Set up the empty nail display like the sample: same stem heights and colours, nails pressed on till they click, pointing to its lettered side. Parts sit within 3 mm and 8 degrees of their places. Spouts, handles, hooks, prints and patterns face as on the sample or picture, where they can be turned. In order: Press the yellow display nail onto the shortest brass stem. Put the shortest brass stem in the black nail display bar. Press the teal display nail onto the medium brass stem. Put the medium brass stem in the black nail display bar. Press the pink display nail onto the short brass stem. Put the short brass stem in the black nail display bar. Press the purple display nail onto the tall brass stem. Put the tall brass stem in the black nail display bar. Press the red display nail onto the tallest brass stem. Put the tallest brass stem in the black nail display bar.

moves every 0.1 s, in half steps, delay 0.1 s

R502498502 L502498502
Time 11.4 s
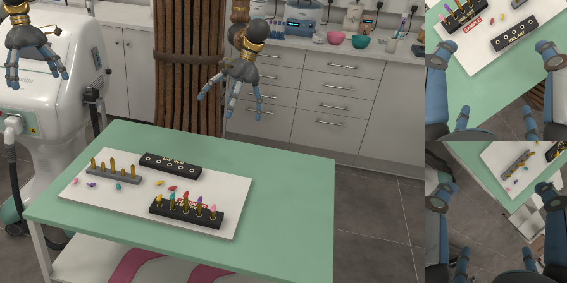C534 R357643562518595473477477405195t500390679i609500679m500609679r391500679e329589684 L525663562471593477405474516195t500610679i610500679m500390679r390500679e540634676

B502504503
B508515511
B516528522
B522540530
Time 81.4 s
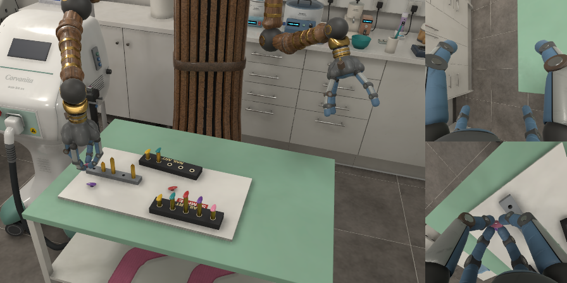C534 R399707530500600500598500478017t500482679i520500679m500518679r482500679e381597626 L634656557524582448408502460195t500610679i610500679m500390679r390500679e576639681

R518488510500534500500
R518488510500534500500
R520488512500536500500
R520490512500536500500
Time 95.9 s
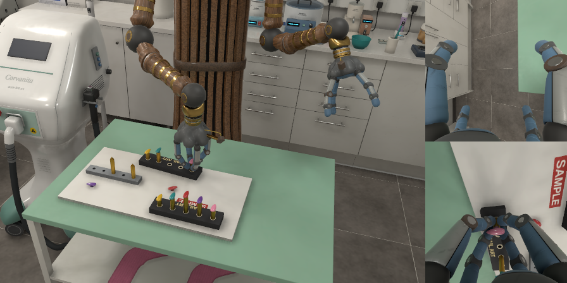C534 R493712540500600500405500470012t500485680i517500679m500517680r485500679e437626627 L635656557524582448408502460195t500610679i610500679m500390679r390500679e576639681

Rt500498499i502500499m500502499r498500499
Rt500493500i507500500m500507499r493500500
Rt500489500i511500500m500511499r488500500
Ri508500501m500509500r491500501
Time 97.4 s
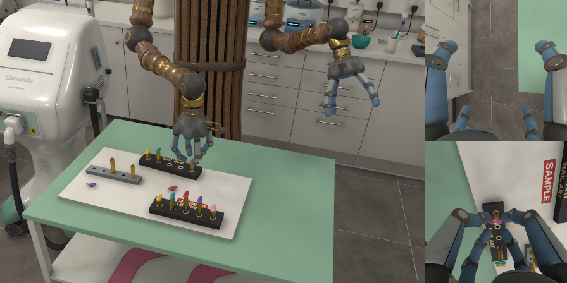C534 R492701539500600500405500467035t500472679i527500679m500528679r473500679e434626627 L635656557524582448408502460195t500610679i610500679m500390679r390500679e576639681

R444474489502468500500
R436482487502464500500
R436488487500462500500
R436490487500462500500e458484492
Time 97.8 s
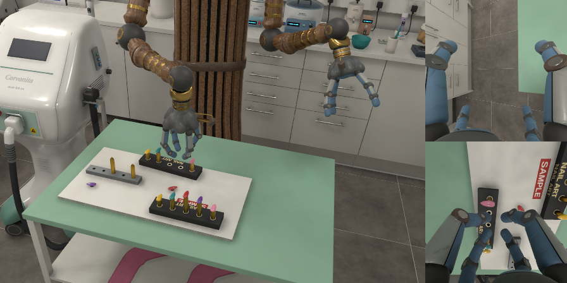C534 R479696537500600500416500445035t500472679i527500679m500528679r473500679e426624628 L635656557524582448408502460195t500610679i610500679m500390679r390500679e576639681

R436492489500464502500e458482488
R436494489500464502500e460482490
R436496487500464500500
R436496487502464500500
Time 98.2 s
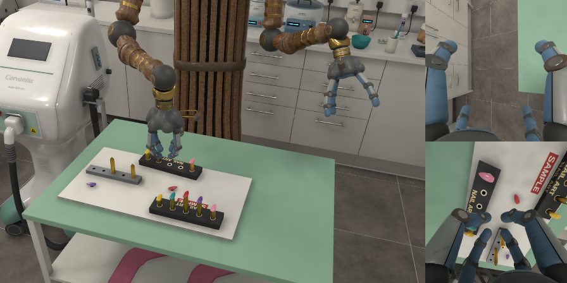C534 R466695534500600499435499424035t500472679i527500679m500528679r473500679e417621627 L635656557524582448408502460195t500610679i610500679m500390679r390500679e576639681

R436496487502464500500
R438498489500462500500
R436498487500462500500e460476490
R438498487500464500500e460474488
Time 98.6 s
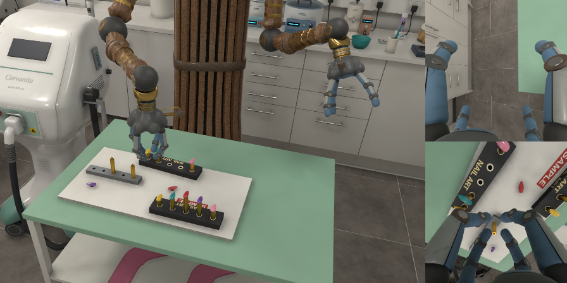C534 R452695531500600500460500408035t500472679i527500679m500528679r473500679e409617626 L635656557524582448408502460195t500610679i610500679m500390679r390500679e576639681

R438498487500464500500e464474488
R438500489500464500500e468474490
R438500489500462500500
R436500487500464500500
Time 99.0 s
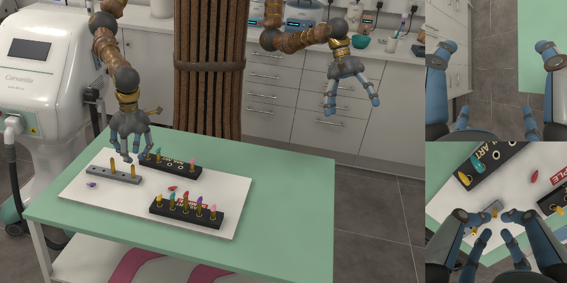C534 R438695527500600500487500401035t500472679i527500679m500528679r473500679e401612625 L634656557524582448408502460195t500610679i610500679m500390679r390500679e576639681

R438502489500464500500
R438502487500462500500
R438502489500462500500
R438502487498464500500e472470484
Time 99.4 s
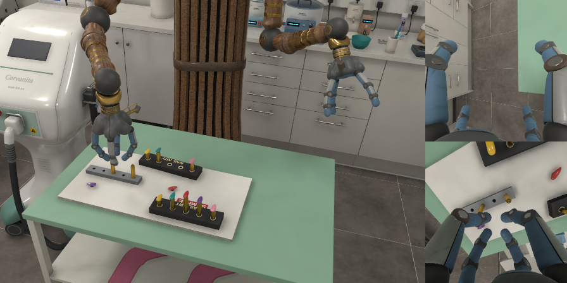C534 R424696524500600500516500401035t500472679i527500679m500528679r473500679e395607623 L634656557524582448408502460195t500610679i610500679m500390679r390500679e576639681

R438504489498464500500
R438504489500464502500
R444506489500466500500
R456508492500472500500
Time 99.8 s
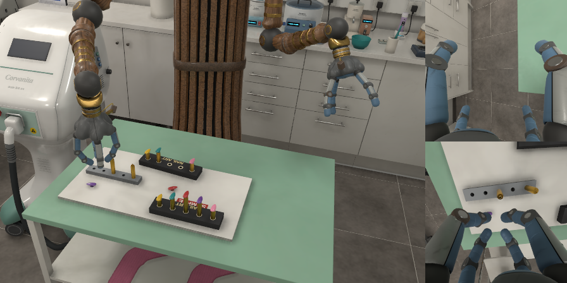C534 R410698521500600500542500409035t500472679i527500679m500528679r473500679e390601621 L634656557524582448408502460195t500610679i610500679m500390679r390500679e576639681

R470508494498482500500
R488504500498492502500
R498498502500498502500
hold
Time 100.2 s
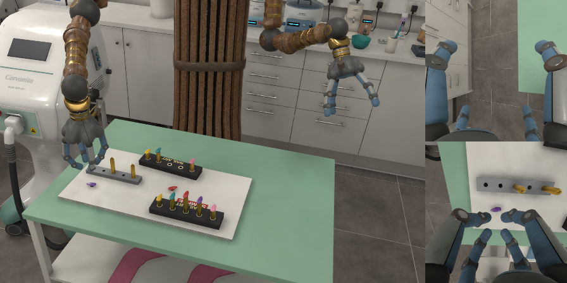C534 R404699520500600500553500415035t500472679i527500679m500528679r473500679e390600620 L634656557524582448408502460195t500610679i610500679m500390679r390500679e576639681

hold
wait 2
R504498504
hold
R504496502
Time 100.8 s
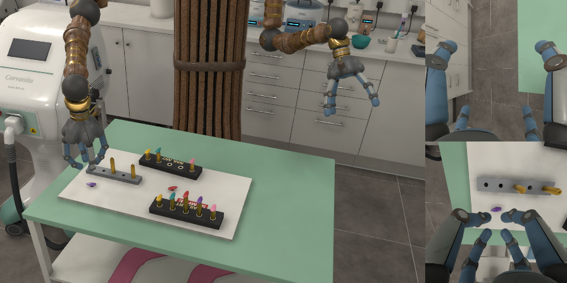C534 R404699520500600500553500415035t500472679i527500679m500528679r473500679e390600620 L634656557524582448408502460195t500610679i610500679m500390679r390500679e576639681

hold
hold
Rt500501500i499500500m500499500r501500500
Rt500505500i495500500m500495500r505500500
hold
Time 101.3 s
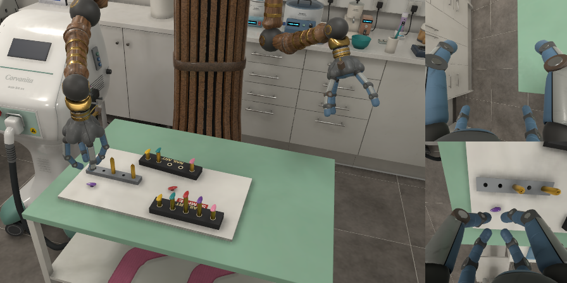C534 R405699520500600500553500415033t500474679i526500679m500526679r474500679e390600620 L634656557524582448408502460195t500610679i610500679m500390679r390500679e576639681

Rt500501500i498500499m500498499r502500499
Rt500501500i499500500m500499500r501500500
Ri498500499m500498499r502500499
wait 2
R502532502500490500500i500500501m500500501r499500501
R502568502500478500500i501500501r499500501
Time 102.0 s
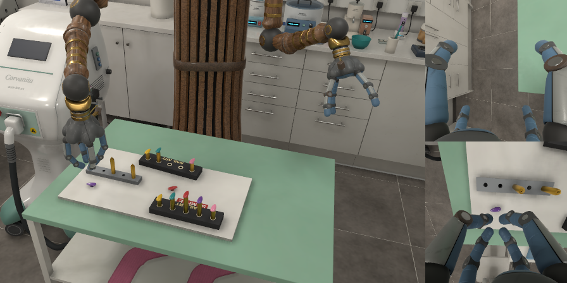C534 R404700520500600500553500415025t500477679i521500678m500522678r479500678e391600619 L634656557524582448408502460195t500610679i610500679m500390679r390500679e576639681

R504584502498476500500
R502578502498478500500e538506472
R502554502498486500500
R500530502
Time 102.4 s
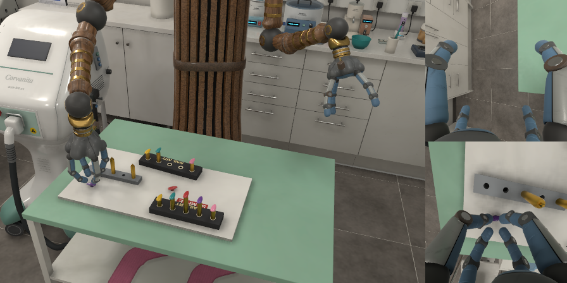C534 R405718520500600500567500426026t500477679i522500679m500523679r478500679e398602614 L634656557524582448408502460195t500610679i610500679m500390679r390500679e576639681

R500516504
R502508504
hold
hold
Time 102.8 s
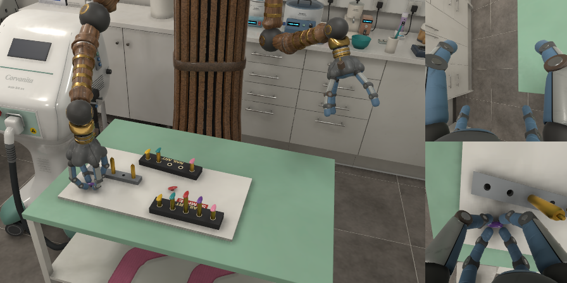C534 R405721520500600500567499426025t500477679i522500679m500522679r478500679e400603613 L634656557524582448408502460195t500610679i610500679m500390679r390500679e576639681

hold
Rt500505500i495500500m500495500r505500500
R502498502
Rt500505500i494500500m500494500r506500500
Rt500500499i493501499m500498499r501500499
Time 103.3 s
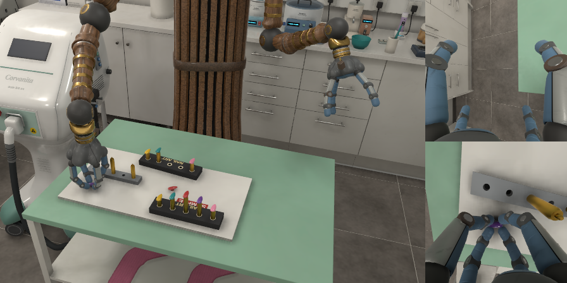C534 R405721520500600500567499426019t500481679i520499680m500519680r481500680e400603613 L634656557524582448408502460195t500610679i610500679m500390679r390500679e576639681

Rt500503498i495501497m500495497r505500497
Rt500504498i494501497m500494497r506500497
Rm501495497
R500498504
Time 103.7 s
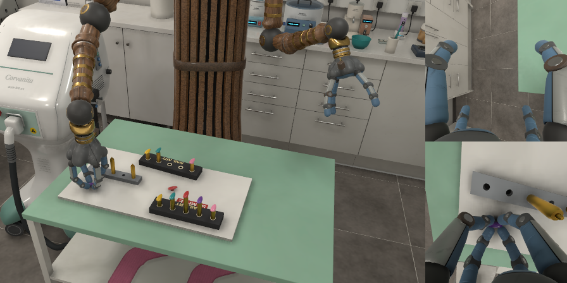C534 R405721520501600500567499426017t500482679i519499680m499518679r481500679e400603613 L634656557524582448408502460195t500610679i610500679m500390679r390500679e576639681

Ri495501497
hold
R502496502
R502490502
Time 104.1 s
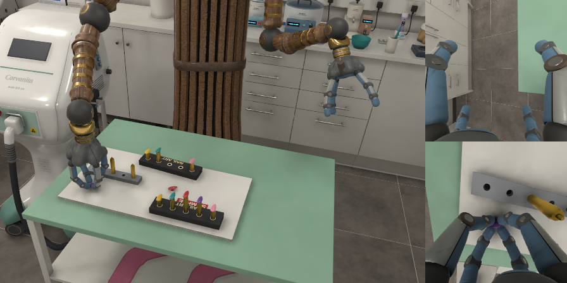C534 R405721520500600500567499426017t500482679i519499679m499519679r481500679e400603613 L634656557524582448408502460195t500610679i610500679m500390679r390500679e576639681

R502480502
R506462504500504500500
R514446506500508500500
R526438510500516500500
